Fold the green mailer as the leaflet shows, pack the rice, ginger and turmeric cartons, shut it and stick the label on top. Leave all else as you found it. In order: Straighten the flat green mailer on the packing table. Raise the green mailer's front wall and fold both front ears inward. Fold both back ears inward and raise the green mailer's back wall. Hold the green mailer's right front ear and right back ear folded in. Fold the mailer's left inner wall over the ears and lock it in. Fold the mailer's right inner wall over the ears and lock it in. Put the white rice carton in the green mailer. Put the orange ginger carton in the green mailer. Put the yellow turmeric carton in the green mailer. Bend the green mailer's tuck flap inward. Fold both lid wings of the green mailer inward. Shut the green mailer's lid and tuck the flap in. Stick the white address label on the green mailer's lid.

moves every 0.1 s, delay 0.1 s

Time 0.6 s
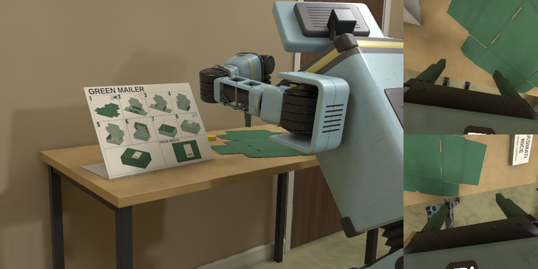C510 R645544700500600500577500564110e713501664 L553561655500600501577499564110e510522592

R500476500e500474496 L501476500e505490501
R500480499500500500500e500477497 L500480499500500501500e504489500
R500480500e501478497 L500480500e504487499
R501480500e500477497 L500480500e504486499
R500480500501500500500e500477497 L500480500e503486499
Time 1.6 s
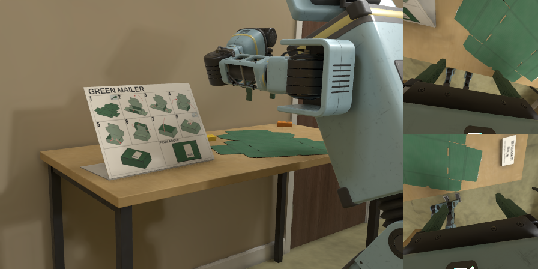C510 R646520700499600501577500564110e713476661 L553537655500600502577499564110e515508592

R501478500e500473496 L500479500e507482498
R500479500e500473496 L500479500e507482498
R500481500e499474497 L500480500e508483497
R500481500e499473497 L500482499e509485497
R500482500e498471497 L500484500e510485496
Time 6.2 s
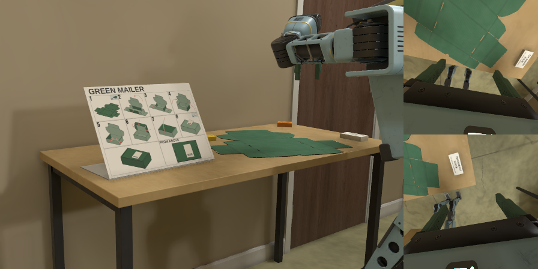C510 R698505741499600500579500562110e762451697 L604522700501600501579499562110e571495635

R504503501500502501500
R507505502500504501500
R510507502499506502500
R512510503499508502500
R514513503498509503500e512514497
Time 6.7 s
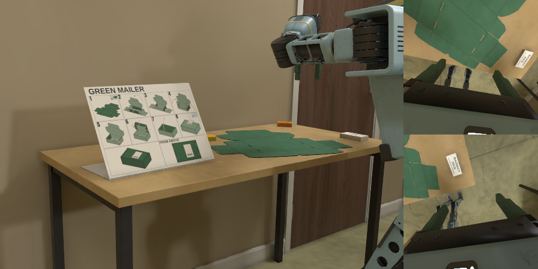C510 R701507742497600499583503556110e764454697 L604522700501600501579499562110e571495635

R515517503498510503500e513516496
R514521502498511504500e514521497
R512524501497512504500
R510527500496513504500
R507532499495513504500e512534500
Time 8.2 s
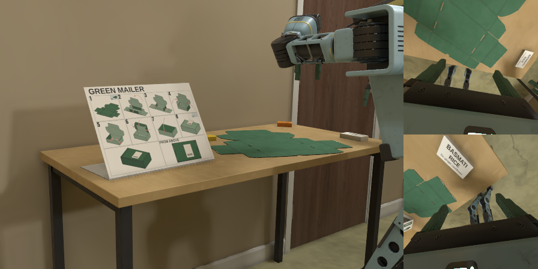C510 R685556733474594477596527504110e766504704 L604522700500600501579499562110e571495635

R446517477498497499500e463519520
R447512476500496499500e461514519
R450509476502496498500e460508518
R453507476503495498500e459504517
R457504477504495497500e459499516
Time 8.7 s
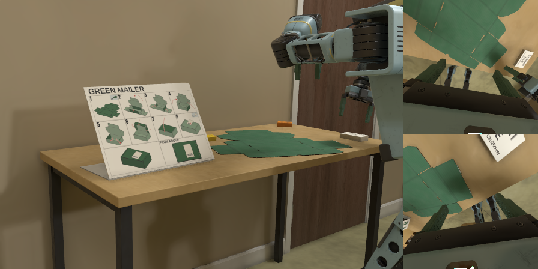C510 R657564720479594475596525510110e745513714 L604522700500600501579499562110e571495635

R461502479505495497500e460495514
R466500481506495497500e462492512
R470500483507495497500e464490510
R475500485507495497500e468488508
R479499487507496498500e471487506
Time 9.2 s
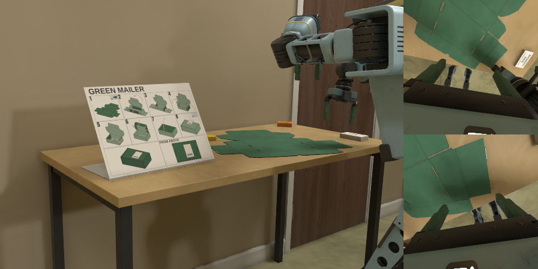C510 R638565709486598483596517522110e724511721 L604522700500600501579499562110e571495635

R483500490507497498500e475488504
R486500492507497498500e478488503
R489499494506498498500e481489502
R492499496505498498500e486491501
R494499497503498499500e490493501
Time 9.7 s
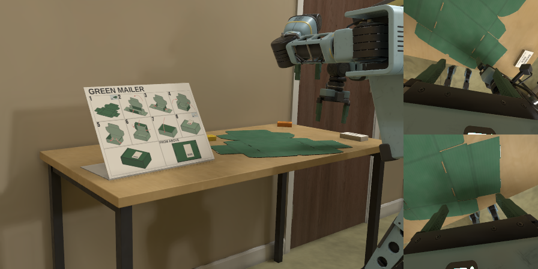C510 R630565704491599495595510528110e710504723 L604522700500600501579499562110e571495635

R496499498502499500500
hold
hold
hold
hold
R500505500500500500491 L483511493500503499491e481499488
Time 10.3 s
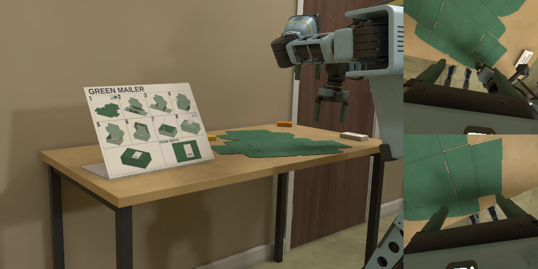C510 R628565704491600497595509530110e707502723 L604522700500600501579499562110e571495635

R500510500500500500482 L467523486501505499483e464496476
R499512499 L458528483501506499500e460495470
R499511500500500500489 L459527483500507498489e466502471
R501512500 L461527483500507498500e471511472
R501512500500500500491 L462527483500506498491
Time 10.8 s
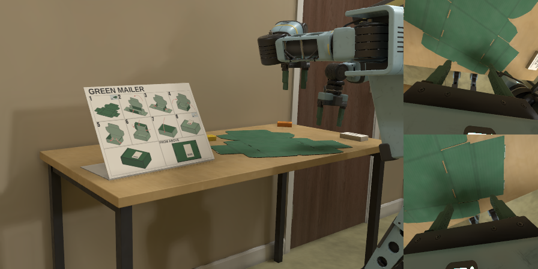C510 R628569704491600497595509530082e707504723 L588533693502600502584497554084e556494623

R500511500 L461526483501506499500
R500511500500500500491 L461526483501506499492
R500511500 L461527483500507499500
R500512500500500500491 L461527484500507499491
R500512500 L460527483500506498500
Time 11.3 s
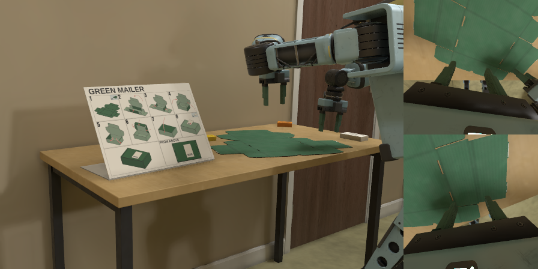C510 R628575704492600497595509530064e707508722 L568547684505600502590495544067e545502608

R500511500500500500491 L460527483501506498488
R500511500 L461527483501506499500e490507477
R500511500 L463527484501506499500
R500507500 L468532490500505499500
L475539497500503500500
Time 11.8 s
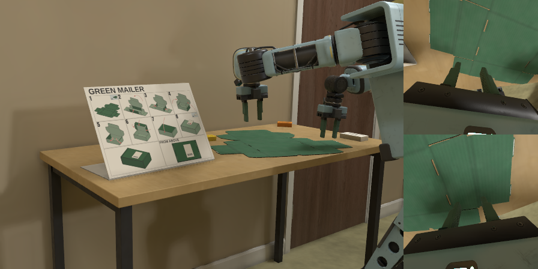C510 R628582704492600497595509530046e706511721 L547562674508600503594492533046e540508596

L482544503
L487544505
L493528503
L498510501
hold
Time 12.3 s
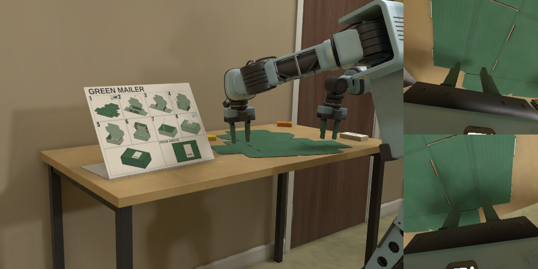C510 R628583704492600497595509530046e706511721 L537582675508600502595491530046e543516598

hold
R499515501 L502514503
R497527502 L503526506
R498527501e494510497 L503526504
R498515501 L501515502
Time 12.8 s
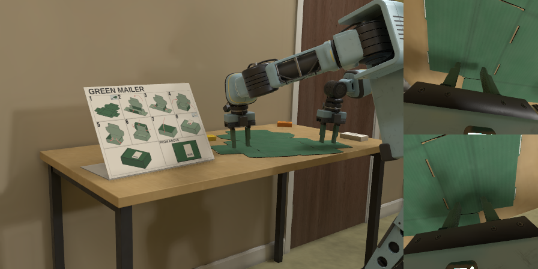C510 R628588704492600497595509530046e705514720 L538588676508600502595491530046e545519600

R500510501 L501511500
hold
R500510500
hold
L501509499
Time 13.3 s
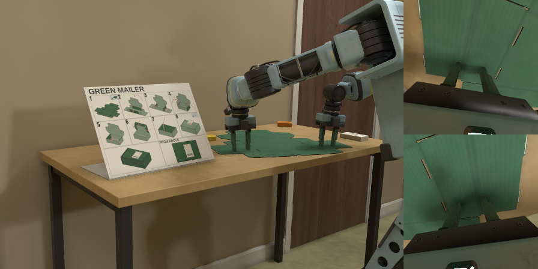C510 R628590704493600498595508530046e704514720 L538590676506600503595493530046e546520601

R504507499499499501500 L505507496e496500495
R509505498499498501500 L511505492500499497500
R514504496499497501500 L519504485499497497500
R518504496499496501500 L524504481499496498500
R519504498499495501500 L525504479499495498500
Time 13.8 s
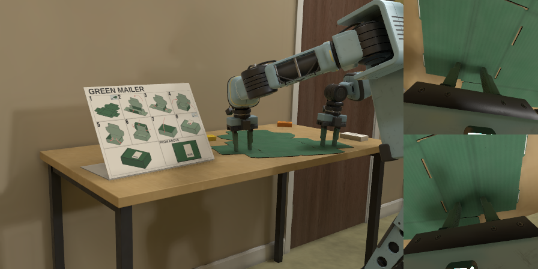C510 R630590704492600498594508532046e706514721 L541590674506600503594493532046e544519597

R517505500500494500500 L524504479500493498500
R515505503500493500500 L523504479500492498500
R513505505499492500500 L523505479499492498500
R511505508499491499500 L524504479499491498500
R509505510500490499500 L524505479499490498500
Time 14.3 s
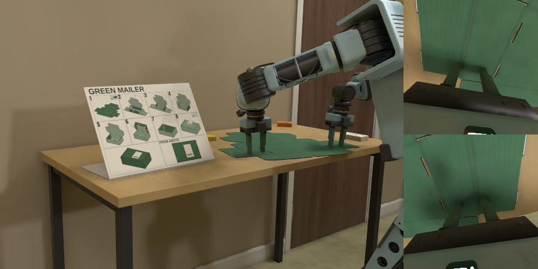C510 R637590704492600496590509543046e714513721 L553590664506600505590492543046e541521586

R506505513500490500500 L523505479499489498500e497503483
R503504515500489500500 L522505480499488498500e497502485
R502504514500491500500 L519504484500490498500
R501502510500493500500 L514502488500493498500
R502495505 L509496491
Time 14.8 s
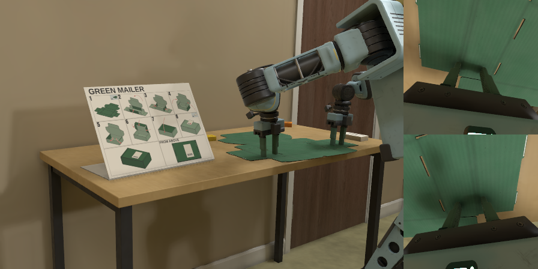C510 R639590709494600495581508559046e715511722 L563590655506600506581492559046e539522579

R504488498 L507488491499498499500
R512485484 L512485483
R522490473e520492500 L519490472
R527493468499500501500 L523493466
R525493470 L522493468
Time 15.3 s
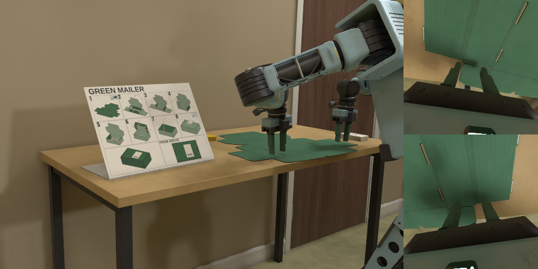C510 R645585705493600495579508561046e720508722 L570585647507600506578491562046e538521572

R516497482 L514497480
R505500494 L504500493
hold
hold
hold
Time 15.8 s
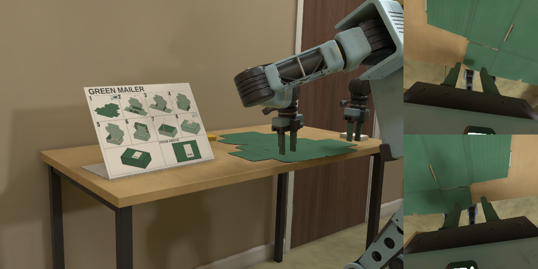C510 R652583697493600495579509561046e726508722 L576583638507600506578491562046e537521566

hold
B501502497
B503509490
B505517482
B506520479
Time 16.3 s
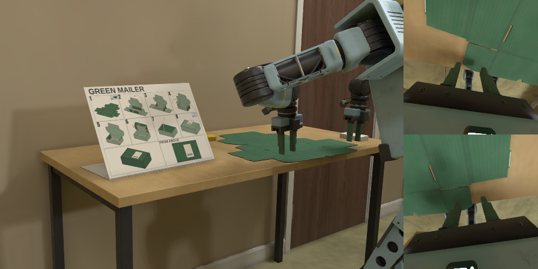C510 R652583697492600494579509560046e726508720 L576583639507600505579491561046e535521568

B505517482
B502508491
hold
hold
hold
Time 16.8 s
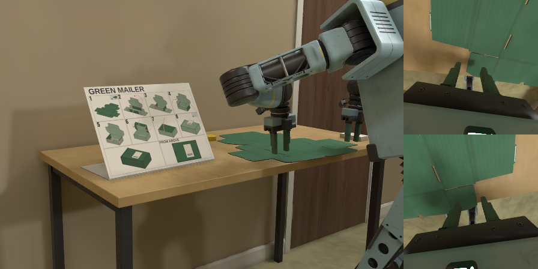C510 R650583695493600495582509556046e726508715 L571583641507600505582491557046e528521572

hold
hold
hold
R501500500
hold
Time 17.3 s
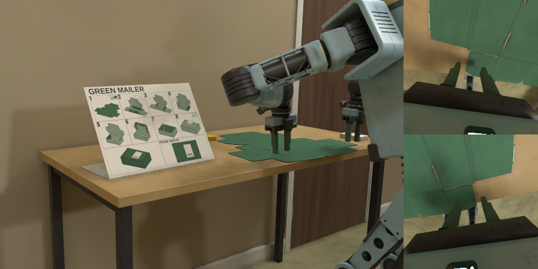C510 R650583695492600495582509556046e726508715 L571583641507600505582491557046e528521572

hold
R497512499 L501512501
R496523497 L501523502500501500500
R497523497 L501523501
R499514500 L500514501
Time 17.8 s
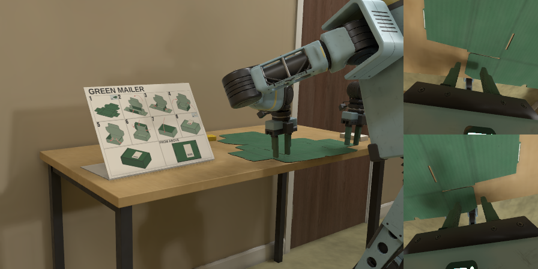C510 R649588694493600495582509556046e725511715 L572588641507600505582491556046e529523572

R500507500 L500507500
hold
hold
R497504497 L504504502
R494502495 L507502504
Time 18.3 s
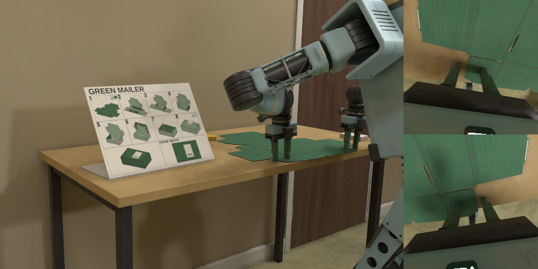C510 R649591694493600496582508556046e723512715 L572590641506600505582492556046e530524573

R490502493 L511502507
R488501492 L513502508
R491501494 L509502506
hold
hold
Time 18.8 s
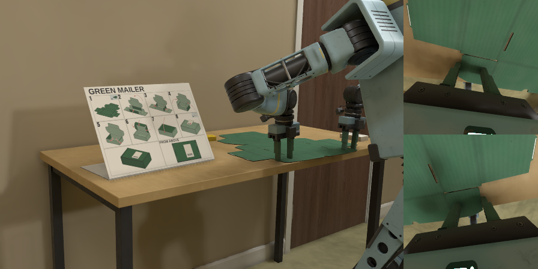C510 R646591692494600496583507556048e720513715 L574591643505600504582494557047e531526576

R495491496 L506491503502501497500
R494481496498500504500 L506481504503501496500
R491475495497500506500e505487502 L508475506504500495500
R490476492496499506500 L511476507504500494500
R488479491496499506500 L513479507504500494500
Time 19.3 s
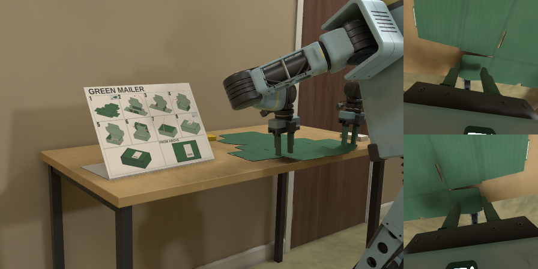C510 R645584692492600495583510555048e721510715 L575584644508600506582491556047e530523575

R489484492496499505500 L512484507504500494500
R498489498496500505500 L503490501503501494500
R508497505496500506500 L492497494503501494500
R515513509496500505500 L485512490503500495500e495495473
R515527509497500505500 L486527490503500496500e498500475
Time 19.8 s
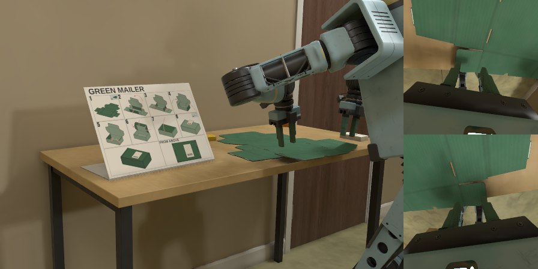C510 R644577691484598489581519555046e726507715 L576577644516598510581481555046e528521572

R508530505498500504500 L492530494502500497500
R501523501 L499524499502500497500
R498512499499500501500 L501513501
hold
hold
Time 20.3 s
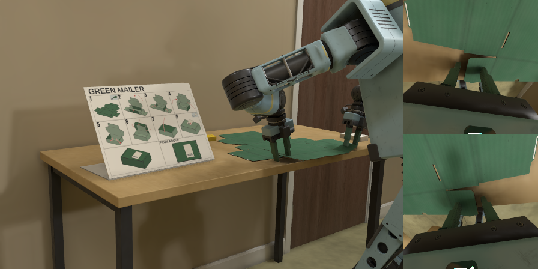C510 R648589693479597485580526554046e732512713 L573589642522597514580474554046e529523565

hold
R494500496499500502500 L506500504501500499500
R489499493498500504500 L511498507502500497500
R491495494496500506500 L509495506504500494500
R497491497495500507500 L504492503505500492500
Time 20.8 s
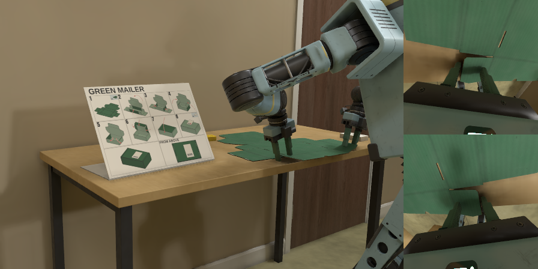C510 R645589692476596484579529554046e731513713 L575588644524596516579472554046e529524566

R497490497494499509497 L504490502506500491500
R496489497494500509500 L504489502506500490500
R490484494494500509500 L510483506506500490500
R484479489494500509500 L517479511506500491500
R476479484e487497506 L524479517
